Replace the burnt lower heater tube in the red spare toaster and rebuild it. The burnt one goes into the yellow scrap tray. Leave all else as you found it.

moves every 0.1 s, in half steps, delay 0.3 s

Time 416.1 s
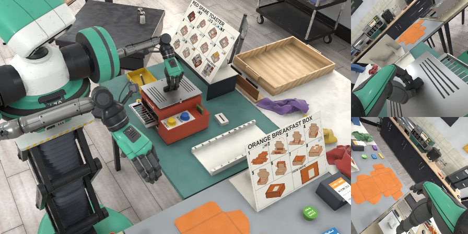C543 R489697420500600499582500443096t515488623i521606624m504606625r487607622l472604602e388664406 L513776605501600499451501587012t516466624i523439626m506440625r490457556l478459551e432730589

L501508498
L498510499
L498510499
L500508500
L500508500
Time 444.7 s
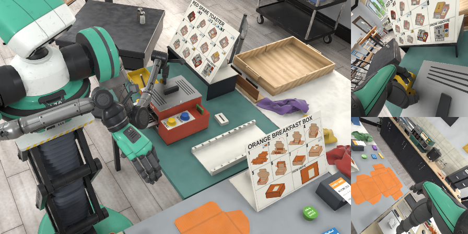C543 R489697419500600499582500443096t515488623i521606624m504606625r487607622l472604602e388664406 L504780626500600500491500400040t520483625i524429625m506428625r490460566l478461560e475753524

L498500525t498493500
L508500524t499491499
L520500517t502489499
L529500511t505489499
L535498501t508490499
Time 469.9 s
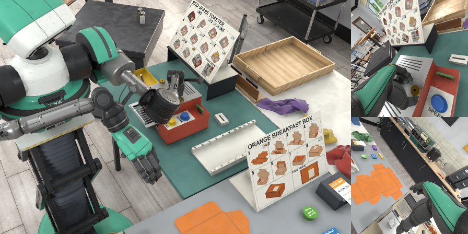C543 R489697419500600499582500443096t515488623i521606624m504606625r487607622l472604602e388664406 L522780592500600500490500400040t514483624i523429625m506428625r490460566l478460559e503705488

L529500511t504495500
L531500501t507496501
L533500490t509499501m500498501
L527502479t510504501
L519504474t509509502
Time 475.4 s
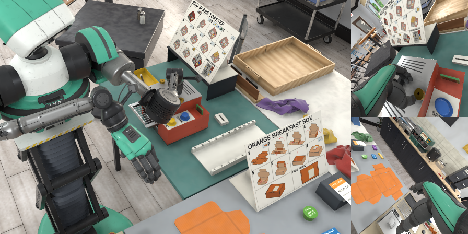C543 R489696419500600499582500443096t515488623i521606624m504606625r487607622l472604602e388664406 L521780595500600500491500400035t510479624i523429625m506429625r490460566l478460559e504707490

L533500490t508501501
L526502481t509506502
L517502473t508509502
L505502470t505511502
L491502473t501512502
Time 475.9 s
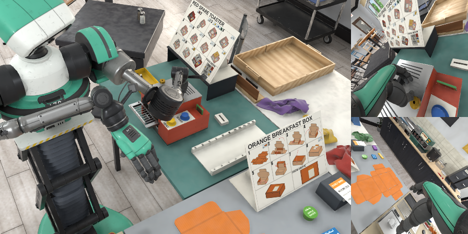C543 R489696420500600499582500443096t515488623i521606624m504606625r487607622l472604602e388664406 L527779596500600500490500400024t513468622i523429625m506429625r490460566l478460559e506706493

L479500484t498506501
L472500492t496503500
L472498503t496499500
L472498511t495497499
L479500518t496495499
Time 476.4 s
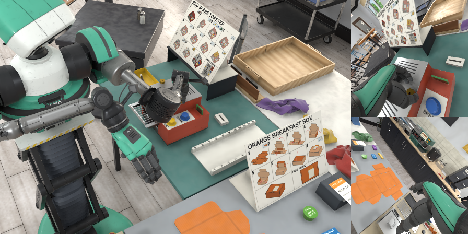C543 R489697419500600499582500443096t515488623i521606624m504606625r487607622l472604602e388664406 L527780590500600500490500400037t519480625i523429625m506429625r490460566l478460559e504704489

L485500524t496492499
L496498528t497491499
L509498527t500490499
L520500520t502490499
L529500511t505491499
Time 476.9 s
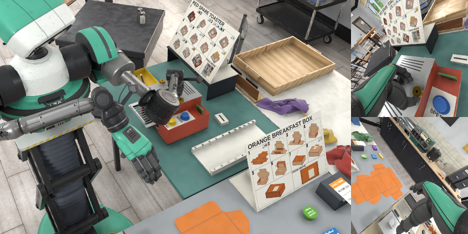C543 R489697419500600499582500443096t515488623i521606624m504606625r487607622l472604602e388664406 L521780593500600500490500400040t512483625i523429625m506429625r490460566l478460559e503707489

L532498502t507494500
L536500492t509498500
L529502481t509503501
L517502473t507507502
L503500473t503508502
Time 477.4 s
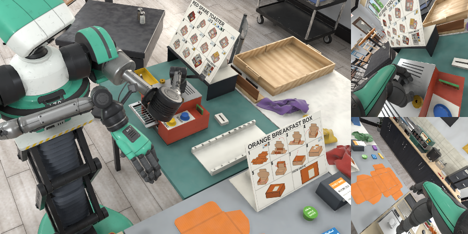C543 R489696420500600499582500443096t515488623i521606624m504606625r487607622l472604602e388664406 L526779597500600500490500400025t511468622i523429625m506429625r490460566l478460559e506707493

L490498475t500509502
L478498474t497505501
L473500471t495503500
L480500480
hold
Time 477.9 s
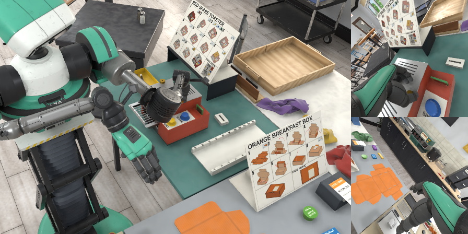C543 R489697419500600499582500443096t515488623i521606624m504606625r487607622l472604602e388664406 L528780590500600500490500400033t520477625i523429625m506429625r490460566l478460559e504704489

Lt499499500
hold
hold
L492498516
L482498531
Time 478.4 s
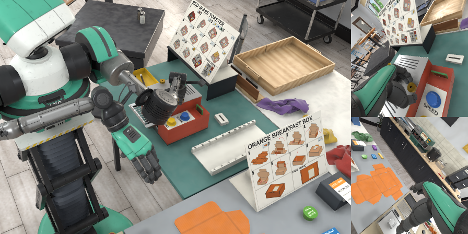C543 R489697419500600499582500443096t515488623i521606624m504606625r487607622l472604602e388664406 L524780587500600500490500400035t515478625i523429625m506429625r490460566l478460559e501704486

L482500536
L487500532
L498500529t500493499
L507500526t501491499
L520500520t503490499
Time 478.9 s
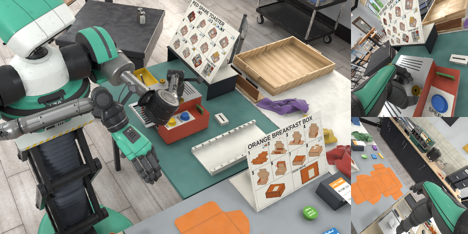C543 R489697419500600499582500443096t515488623i521606624m504606625r487607622l472604602e388664406 L522780592500600500490500400040t514484625i523429625m506429625r490460566l478460559e502706488

L530500512t506490499
L534498503t509492499e512484508
L535500489t511497500
L528502478t510503501
L516502475t505505501
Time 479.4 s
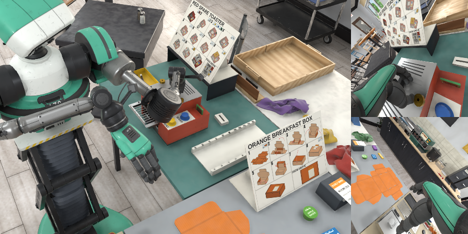C543 R489696420500600499582500443096t515488623i521606624m504606625r487607622l472604602e388664406 L524779597500600500490500400028t509473623i523429625m506430625r490460566l478460559e505708493

L500500474t500507501
L488498478t496505501
L479498484
L474500493t495502500
L470500502t494502500
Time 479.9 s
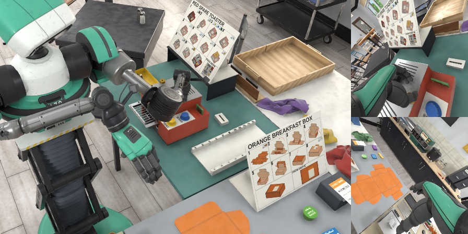C543 R490697419500600499582500443096t515488623i521606624m504606625r487607622l472604602e388664406 L529780592500600500490500400031t520475624i523429625m506429625r490460566l478460559e505704491

L469500511t492500500
L475498520t492497500
L483498527t494494499
L496498528t497492499
L507500526t500492499
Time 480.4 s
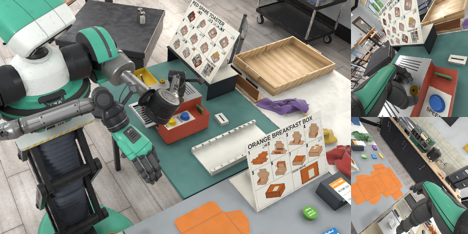C543 R490697419500600499582500443096t515488623i521606624m504606625r487607622l472604602e388664406 L523780591500600500490500400040t515484625i523429625m506429625r490460566l478460559e503705488

L520500517t502495499
L527500510t505496500
L531500501t506499500
L533500490t508501501
L527502479t509505502
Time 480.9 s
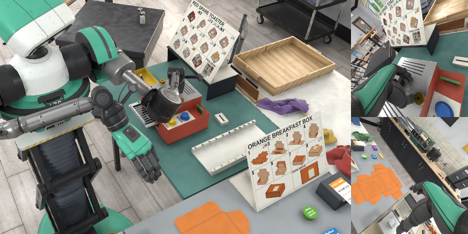C543 R489696420500600499582500443096t515488623i521606624m504606625r487607622l472604602e388664406 L523780596500600500490500400030t508475623i523429625m506430625r490460566l478460559e505708492

L517502473t507509502
L502502471t505511502
L490500475t501511502
L477498483t499507501
L475498491t497501500
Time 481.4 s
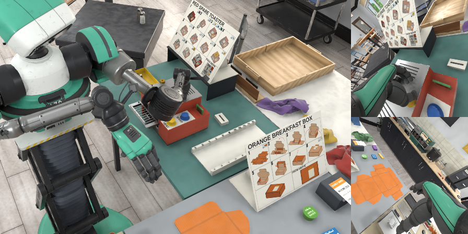C543 R490697420500600499582500443096t515488623i521606624m504606625r487607622l472604602e388664406 L529780593500600500490500400030t518473624i523429625m506429625r490460566l478460559e505705492

L471500501t496498499
L473500509t496496499
L478500519t495494499
L486498526t495492499
L495498530t495490499
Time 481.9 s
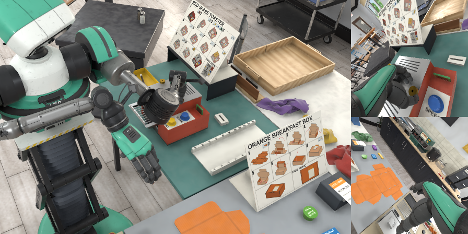C543 R489697419500600499582500443096t515488623i521606624m504606625r487607622l472604602e388664406 L524780590500600500490500400039t518483625i523429625m506429625r490460566l478460559e502705488

L505498529t497487499
L519500522t502489499
L529500511t504493499
L532500502t506496499
L534500491t509500500
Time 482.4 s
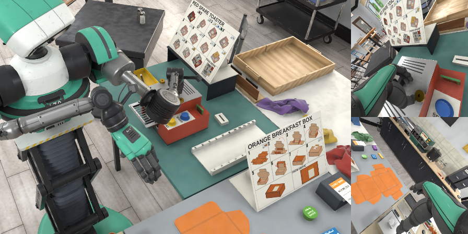C543 R489696419500600499582500443096t515488623i521606624m504606625r487607622l472604602e388664406 L522780596500600500490500400033t510477624i523429625m506429625r490460566l478460559e504708491

L526500481t508505502
L514500474t505507502
L501500472t503510502
L489498476t500509501
L478498474t498507501
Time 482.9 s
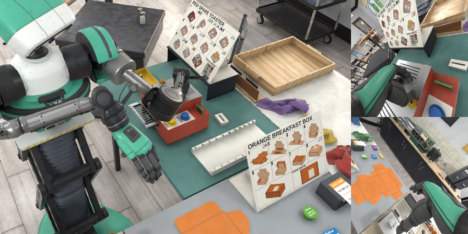C543 R490697420500600499582500443096t515488623i521606624m504606625r487607622l472604602e388664406 L529780595500600500490500400026t517469623i523429625m506429625r490460566l478460559e506706492

L473500471t497505501
L480500480t496502500
L491500492t497498500
hold
hold
